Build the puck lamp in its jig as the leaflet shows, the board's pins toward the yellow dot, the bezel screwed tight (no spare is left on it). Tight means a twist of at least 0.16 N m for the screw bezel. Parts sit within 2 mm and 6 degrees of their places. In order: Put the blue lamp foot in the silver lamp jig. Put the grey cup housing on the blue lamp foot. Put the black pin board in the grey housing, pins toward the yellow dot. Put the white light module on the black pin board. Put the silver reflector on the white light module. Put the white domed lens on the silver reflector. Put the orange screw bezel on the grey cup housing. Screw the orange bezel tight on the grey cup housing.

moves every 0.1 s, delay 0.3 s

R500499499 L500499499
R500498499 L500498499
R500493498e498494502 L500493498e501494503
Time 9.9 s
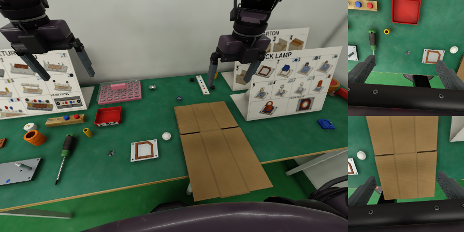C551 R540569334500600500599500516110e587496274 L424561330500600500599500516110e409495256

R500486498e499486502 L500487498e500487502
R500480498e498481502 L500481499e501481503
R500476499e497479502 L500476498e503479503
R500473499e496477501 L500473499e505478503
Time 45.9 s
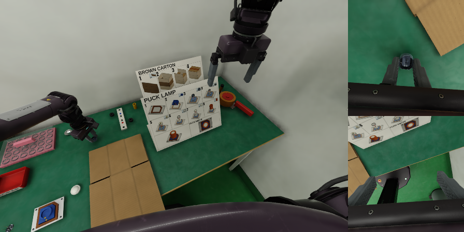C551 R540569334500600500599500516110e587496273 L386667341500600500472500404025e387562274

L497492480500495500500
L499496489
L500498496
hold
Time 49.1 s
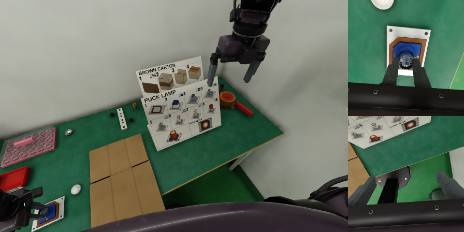C551 R540570335500600500599500516110e587496274 L369666258500600500541500409025e372557196

hold
hold
hold
L502503499
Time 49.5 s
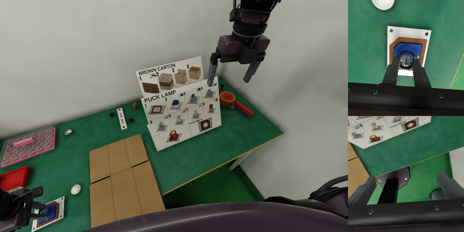C551 R540570335500600500599500516110e587496274 L369666258500600499541499409025e372557196

L503507498
L502506498
L501502499501500500500
L501501500
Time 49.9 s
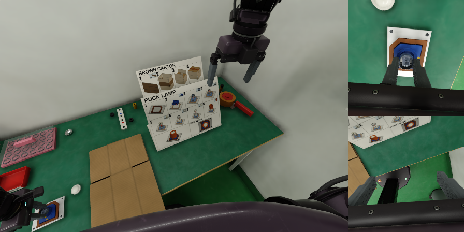C551 R540570335500600500599500516110e587496274 L369668258500600499541499409025e372557197

L501502499
L501502500
L501502500
hold
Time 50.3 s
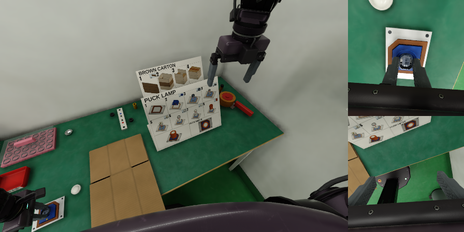C551 R540570335500600500599500516110e587496274 L369669258500600500541500409025e372557197

hold
hold
L501500499500500500515
L501500500500500500514
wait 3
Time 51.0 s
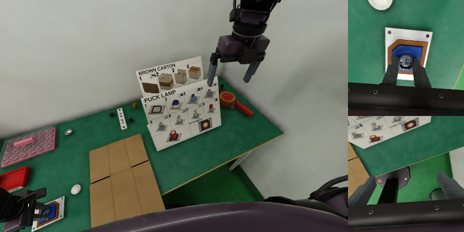C551 R540570335500600500599500516110e587496274 L369670258500600500541500409025e371557198

hold
hold
hold
hold
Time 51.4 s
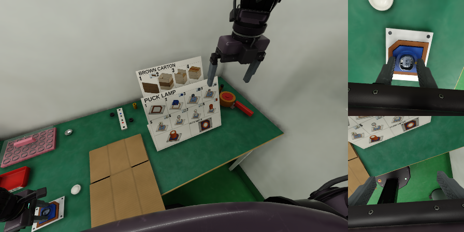C551 R540570335500600500599500516110e587496274 L369670258500600500541500409039e371557198

hold
L501499498
hold
hold
hold
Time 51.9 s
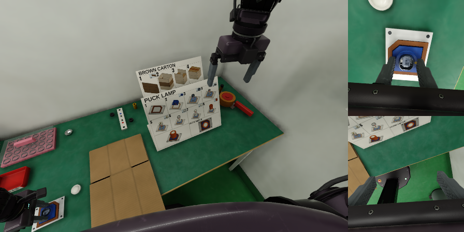C551 R540570335500600500599500516110e587496274 L369670258500600500541500409039e371557198

L501493499
L500487499500501500500
L495479498500503500500
L489475494500506500500
L477482491500511501500
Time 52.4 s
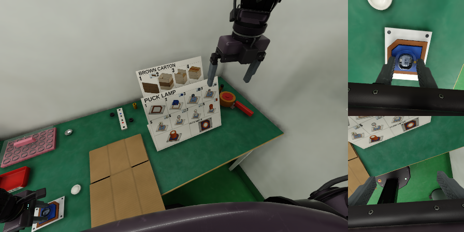C551 R540570335500600500599500516110e587496274 L369668258500600500541500409039e372557196

L467493488500515500500
L463499487500517500500e502500499
L462499487500518500500e500501501
L462499486500518500500e498499504
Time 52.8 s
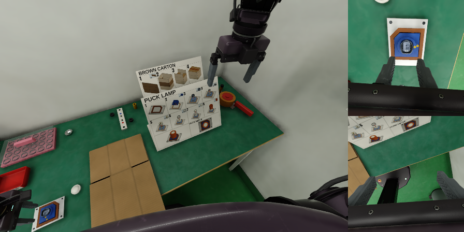C551 R540570335500600500599500516110e587496274 L361660255500600500529500404039e374555191

L464500486500517501500e497498506
L469505488500515501500
L476510491500512500500
L486512494500507500500
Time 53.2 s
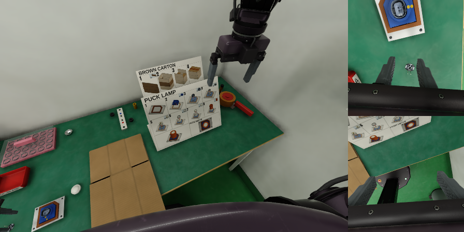C551 R540570335500600500599500516110e587496274 L345660249501600500503500400039e374555192

L495510498
L501506499
hold
hold
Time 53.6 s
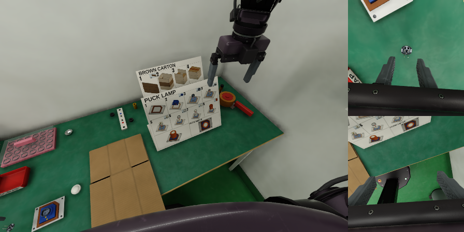C551 R540570335500600500599500516110e587496274 L336666247501600500488500401039e372555197

hold
L501503499500499501484
L501507498
L501511499500499500500
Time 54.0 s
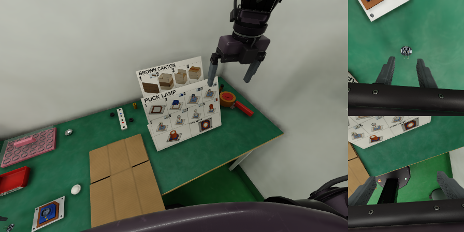C551 R540570335500600500599500516110e587496274 L335666247500600500488500401039e372555197

L501513499
L501512499
L501508499
L501504500
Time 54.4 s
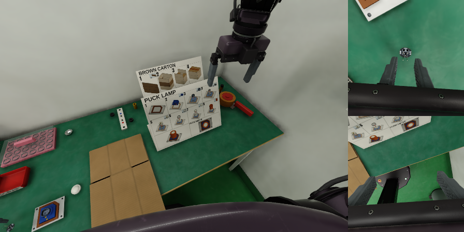C551 R540570335500600500599500516110e587496274 L335670246500600500490500401023e371555199

hold
hold
hold
L501499499501500500484
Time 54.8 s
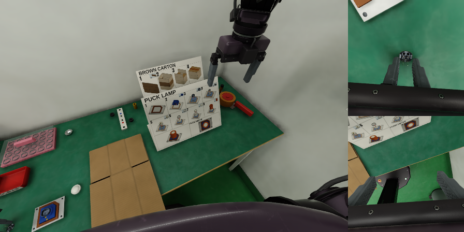C551 R540570335500600500599500516110e587496274 L335674246500600500490500401023e370556201

hold
hold
hold
hold
hold
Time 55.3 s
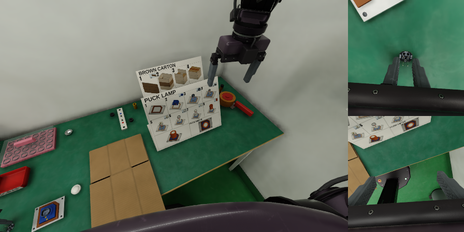C551 R540570335500600500599500516110e587496274 L335674246500600500490500401023e371556201

hold
hold
L501496499500500500497
L501490499
L502481499500497500500
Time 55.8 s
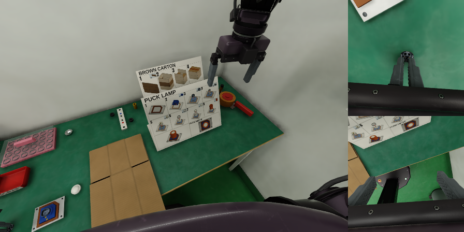C551 R540570335500600500599500516110e587496274 L335674246500600500490500401008e371556201

L504470501500494501500e506501483
L508469502500489500500
L513477503500482500500
L513487502500481500500
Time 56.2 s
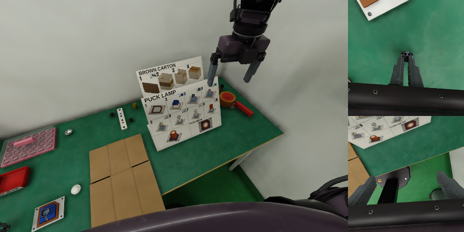C551 R541570335500600500599500516110e587496274 L336666246500600500494500400008e373555195

L508493502500486500500
L505497501500492499500
hold
L501499499500499500500
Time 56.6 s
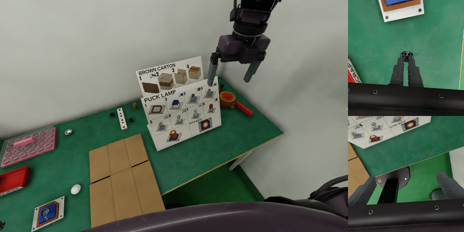C551 R540569335500600500599500516110e587496274 L340659248499600500518500402008e374555191

L501499499
hold
L503499500500498500500
L504499501500495500500
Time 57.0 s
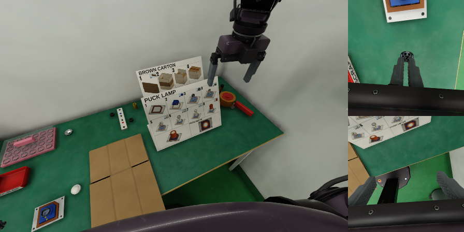C551 R540569335500600500599500516110e587496274 L341659248500600500522500402008e374555191

L508499502500488500500
L513499502500480500500
L517499503500473500500e502505497
L519499504500469500500e503507495
